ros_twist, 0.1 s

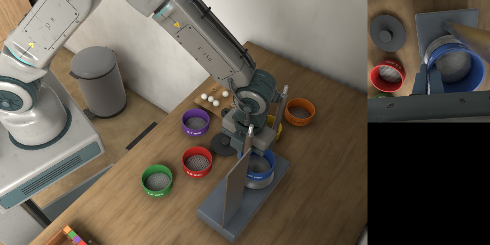R 415 -404 100, -1 0 -100, 22 -98 -1, 3. Base. Camera 58 -698 822, 33 51 -79, 80 -60 -5

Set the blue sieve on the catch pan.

twist: {linear: {x: -0.002, y: 0.005, z: -0.006}, angular: {x: 0.00, y: 0.00, z: 0.00}}
gripper: {position: 0.000}
cmd_vel: {linear: {x: 0.000, y: 0.000}, angular: {z: 0.00}}
